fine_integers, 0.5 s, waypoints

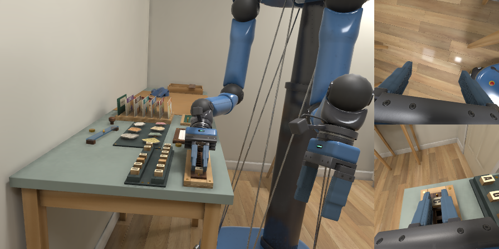R 489 142 46, 44 70 -57, 85 -53 0, 21. L 428 460 87, 32 9 -94, -45 -87 -23, 94. Base. Camera 896 736 348, -50 -83 -25, -86 50 7
48904,14218,4610,-21336,-11861,-11246,2077,42784,45963,8657,-28512,7339,-4291,9400,0,0,0

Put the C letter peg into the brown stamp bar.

48860,14157,4544,-21535,-11829,-11100,3576,42968,46020,8538,-28482,7341,-4258,9400,9,34,1
